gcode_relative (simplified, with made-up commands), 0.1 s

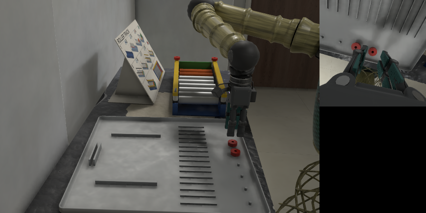R 472 31 832, 1 -1 -100, -5 -100 1, 38. Base. Camera 720 989 1335, -1 -91 -41, -100 1 1

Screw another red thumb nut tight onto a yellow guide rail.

G91 G1 X0.3 Y-0.1 Z-2.5
